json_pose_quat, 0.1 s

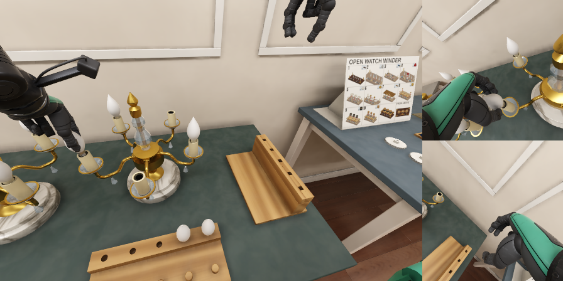R 536 -330 464, 1 1 -100, 98 20 1, 44, tips 15 17 124, 24 76 125, 6 76 125, -10 40 66, -21 39 60. L 517 203 254, 1 -3 -100, -91 -42 0, 33, tips 15 -23 124, 24 -70 126, 6 -70 126, -10 -40 66, -21 -39 59. Base. Head -14 32. Camera 155 -22 518, 73 -21 -65, -24 -97 4
{"right": {"position": [0.536, -0.330, 0.464], "rotation": [0.001, 0.632, 0.775, 0.004], "gripper": 0.044, "thumb": [0.015, 0.017, 0.124], "index": [0.024, 0.076, 0.125], "middle": [0.006, 0.076, 0.125], "ring": [-0.010, 0.040, 0.066], "little": [-0.021, 0.039, 0.060]}, "left": {"position": [0.517, 0.203, 0.254], "rotation": [0.009, 0.843, -0.537, 0.011], "gripper": 0.033, "thumb": [0.015, -0.023, 0.124], "index": [0.024, -0.070, 0.126], "middle": [0.006, -0.070, 0.126], "ring": [-0.010, -0.040, 0.066], "little": [-0.021, -0.039, 0.059]}, "base": [0.000, 0.000, 0.000], "head": [-0.250, 0.556]}

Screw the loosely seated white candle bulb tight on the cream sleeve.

{"right": {"position": [0.536, -0.329, 0.464], "index": [0.023, 0.077, 0.125]}, "left": {"position": [0.516, 0.204, 0.254], "rotation": [0.009, 0.827, -0.563, 0.011], "gripper": 0.031, "thumb": [0.015, -0.022, 0.124], "index": [0.024, -0.068, 0.126], "middle": [0.006, -0.069, 0.126], "little": [-0.021, -0.039, 0.060]}}
